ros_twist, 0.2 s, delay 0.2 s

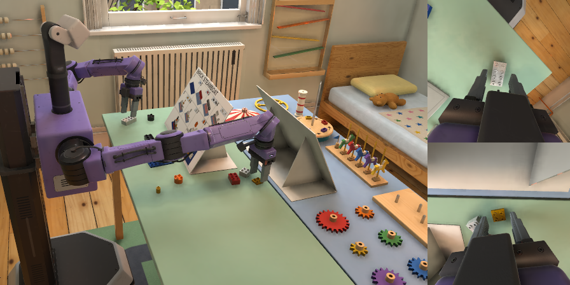R 689 -288 35, 0 0 -100, 20 -98 -1, 50. L 337 304 51, -18 -11 -98, -52 85 0, 50. Base. Camera 6 -1394 889, 35 79 -50, 93 -37 6

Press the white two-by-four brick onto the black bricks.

right_twist: {linear: {x: 0.000, y: 0.000, z: 0.000}, angular: {x: 0.00, y: 0.00, z: 0.00}}
right_gripper: {position: 0.050}
left_twist: {linear: {x: 0.001, y: 0.000, z: -0.073}, angular: {x: 0.00, y: 0.00, z: 0.00}}
left_gripper: {position: 0.050}
cmd_vel: {linear: {x: 0.000, y: 0.000}, angular: {z: 0.00}}
